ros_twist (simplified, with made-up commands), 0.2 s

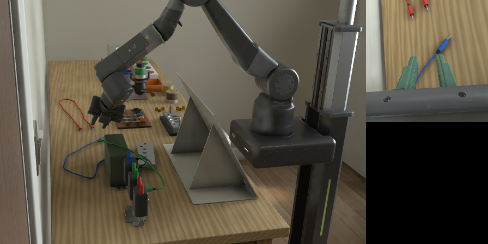R 652 -104 89, 21 -65 -73, -94 7 -34, 29. Base. Camera 787 1460 692, -25 -90 -36, -97 25 4

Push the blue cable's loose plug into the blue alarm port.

twist: {linear: {x: 0.010, y: -0.027, z: -0.019}, angular: {x: 0.16, y: 0.28, z: -0.64}}
gripper: {position: 0.029}
cmd_vel: {linear: {x: 0.000, y: 0.000}, angular: {z: 0.00}}
